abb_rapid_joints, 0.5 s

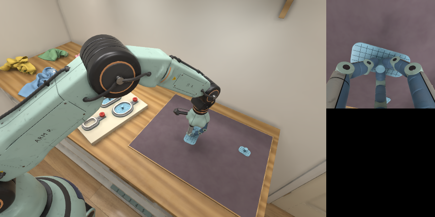R joints 28 50 73 2 53 -20, 546 -292 931, 0 0 -100, 99 -17 0, 6, tips 0 -12 146, 10 6 146, -9 5 146. Torso joints 318. Base. Camera 80 -390 1551, 60 34 -72, 53 -85 4
MoveAbsJ [27.8,49.9,72.7,2.3,53.5,-19.6], vmax, fine, tool0;
g_MoveTo 6.3;
Set_thumb [0.0,-12.0,145.7];
Set_index [9.6,5.9,146.0];
Set_middle [-8.8,5.1,146.2];
Set_torso [317.7];
Set_base [0.0,0.0,0.0];

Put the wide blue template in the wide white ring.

MoveAbsJ [15.2,40.1,92.0,1.9,43.6,-23.4], vmax, fine, tool0;
g_MoveTo 12.8;
Set_thumb [0.0,7.0,134.7];
Set_index [-15.2,-8.7,125.9];
Set_middle [16.0,-9.1,127.4];
Set_base [0.0,0.1,0.0];
